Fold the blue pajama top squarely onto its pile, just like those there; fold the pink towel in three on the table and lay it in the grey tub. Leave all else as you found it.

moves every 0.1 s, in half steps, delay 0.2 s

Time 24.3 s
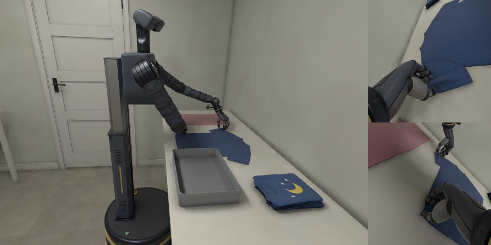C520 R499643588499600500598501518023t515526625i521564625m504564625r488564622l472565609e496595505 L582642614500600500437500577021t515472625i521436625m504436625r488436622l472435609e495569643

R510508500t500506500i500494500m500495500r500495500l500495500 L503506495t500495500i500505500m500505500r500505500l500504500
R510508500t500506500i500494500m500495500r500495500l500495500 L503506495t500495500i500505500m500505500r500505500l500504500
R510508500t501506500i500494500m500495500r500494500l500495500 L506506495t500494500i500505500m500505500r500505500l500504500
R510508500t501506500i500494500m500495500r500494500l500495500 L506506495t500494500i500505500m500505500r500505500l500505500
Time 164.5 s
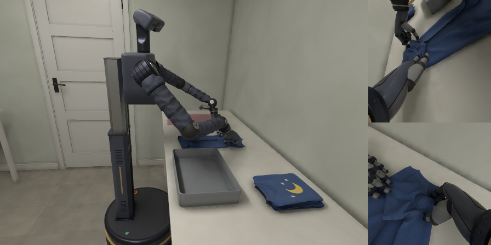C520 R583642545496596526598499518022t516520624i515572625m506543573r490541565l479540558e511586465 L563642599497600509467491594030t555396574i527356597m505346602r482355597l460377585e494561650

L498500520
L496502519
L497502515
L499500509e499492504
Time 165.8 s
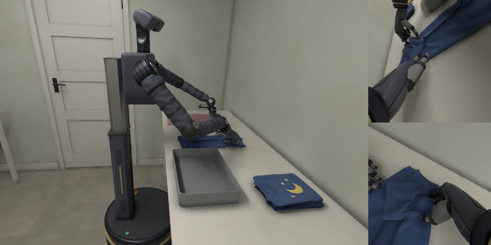C520 R584642545496596526598499517044t517506627i515588627m506543574r490541566l479539559e511586465 L562642605497600509467491594030t555396574i527356597m505346602r482355597l460377585e492560652

Rt497487496i500513496
R498508499t497491497
Rt497494498
Rt497497499i500501500
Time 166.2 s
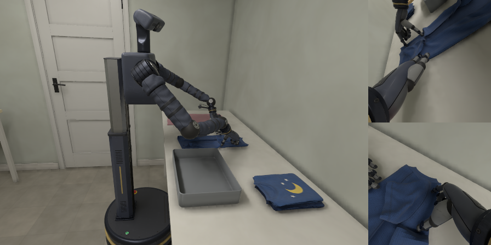C520 R584643545496596526598500517071t516489623i515607623m506543574r490541566l479540559e511586465 L562643605497600509467491594030t555396574i527356597m505346602r482355597l460377585e492560652

Ri500499501
Rt498500500i500497501
Rt498506502i500498501
R498506499t500517503i500489503m500500499r500500499l500500499
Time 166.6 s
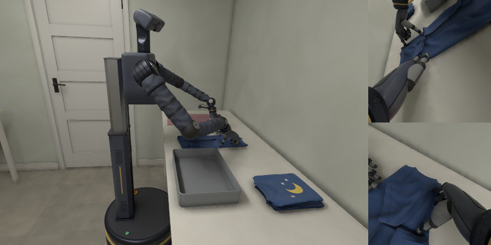C520 R584643545496596526599500517072t515487623i515606623m506543574r490541566l479540559e511586465 L562643605497600509467491594030t555396574i527356597m505346602r482355597l460377585e492560652

Rt500523503i500484504m500500497r500500497l500500497
R498508499t500517502i500489503l501500497
Rt499508500i500496501m500500497r500500497
R500510500t499501500i500501500m500500497r500500497l501501498
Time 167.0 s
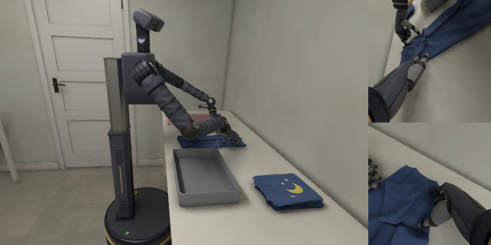C520 R583642545496596526598500517051t517503626i515595627m506543571r490541563l479540557e511586465 L562642605497600509467491594030t555396574i527356597m505346602r482355597l460377585e492560652

Rm500500497
Rt498500500i499502500r500501498l500500499
R498508499t498499499m500501500r500501500l500500501
Ri500502499m500500502r500500501
Rm500500503r500499502l500499502
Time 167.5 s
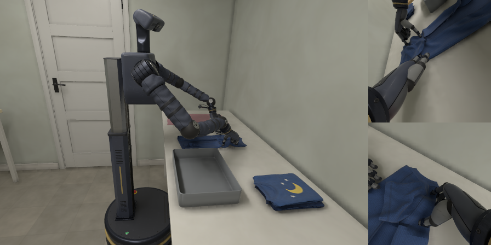C520 R584642545496596526598500517053t516502625i515596627m507543568r490541560l479540555e511586465 L562642605497600509467491594030t555396574i527356597m505346602r482355597l460377585e492560652

Rt499499500i500503499r500499502l500499502
Rm500500502r500500502
Rl500500501
Rt499499500r500500501l500500501
Rm500500501
